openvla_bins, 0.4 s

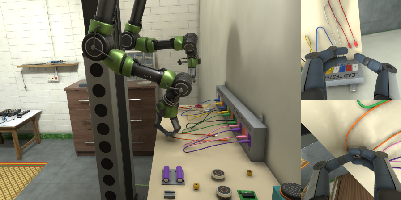R 71 150 963, 5 96 27, 84 10 -53, 0, tips 0 -2 128, 12 3 131, -12 8 127. L 242 -103 1326, 5 96 27, 34 -27 90, 13, tips 0 15 129, 12 -14 131, -12 -15 131. Base. Camera 1225, -5 -96 -27

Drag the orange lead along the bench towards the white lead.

114 99 123 129 173 144 0 128 128 128 128 127 128 128 128 128 128 128 128 128 128 128 26 128 128 128 128 128 128 128 128 128 128 128 128
